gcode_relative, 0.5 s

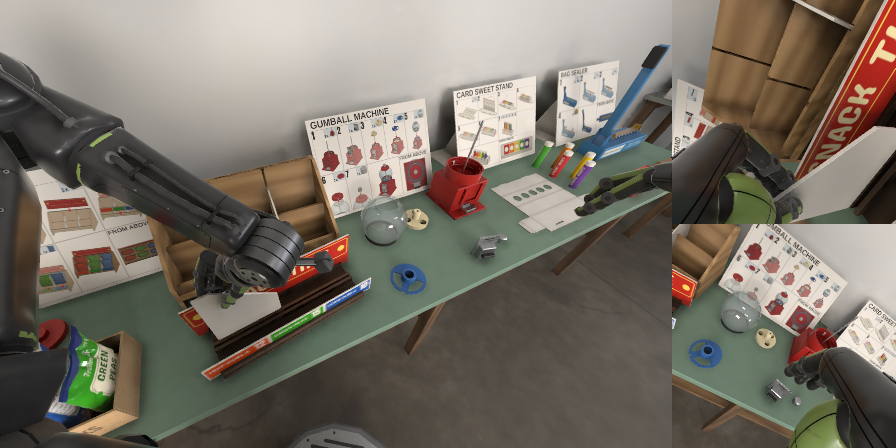R 378 -323 336, 0 1 -100, 89 46 0, 96, tips 15 -12 123, 21 106 124, 4 106 125, -13 107 122, -28 104 102. L 303 244 161, -35 40 -85, -82 -57 7, 0, tips 16 -37 124, 22 -51 126, 5 -51 124, -13 -48 122, -28 -49 109. Base. Head 9 45. Camera 103 11 582, 70 11 -71, 16 -99 0

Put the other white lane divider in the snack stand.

T2 G91 G1 X34.4 Y18.9 Z101.4 A-1.7 B-0.6 C-15.2 S0.0
